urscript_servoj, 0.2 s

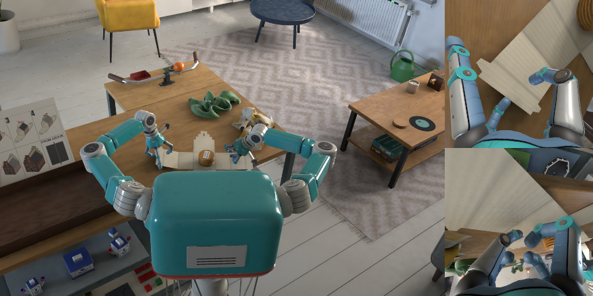R joints 72 53 -68 99 79 -53 -22, 550 -123 30, 32 45 -83, 3 88 48, 6, tips 0 0 123, 20 0 91, 0 19 91, -20 0 91. L joints 71 49 -57 80 -87 82 -48, 552 195 30, 0 -31 -95, -1 -95 31, 45, tips 0 29 111, 95 0 110, 0 -29 111, -94 0 111. Torso joints 341. Base. Camera -973 120 1348, 76 -10 -64, -8 -100 6
servoj([1.2644, 0.9246, -1.1886, 1.7277, 1.3779, -0.9264, -0.3873]) # right
rq_move(243) # right
set_thumb([0.000, 0.000, 0.123]) # right
set_index([0.020, 0.000, 0.091]) # right
set_middle([0.000, 0.019, 0.091]) # right
set_ring([-0.020, 0.000, 0.091]) # right
servoj([1.2374, 0.8500, -0.9967, 1.3967, -1.5250, 1.4226, -0.8362]) # left
rq_move(164) # left
set_thumb([0.000, 0.029, 0.111]) # left
set_index([0.095, 0.000, 0.110]) # left
set_middle([0.000, -0.029, 0.111]) # left
set_ring([-0.094, 0.000, 0.111]) # left
set_torso([0.341])
set_base([0.000, 0.000, 0.0000])

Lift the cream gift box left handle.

servoj([1.2388, 0.9261, -1.1924, 1.7248, 1.3628, -0.9015, -0.3954]) # right
rq_move(242) # right
set_thumb([0.000, -0.001, 0.124]) # right
servoj([1.2148, 0.8342, -1.0112, 1.3955, -1.5505, 1.3926, -0.8362]) # left
rq_move(166) # left
set_index([0.097, 0.000, 0.109]) # left
set_ring([-0.097, 0.000, 0.108]) # left
set_base([0.000, 0.000, -0.0004])
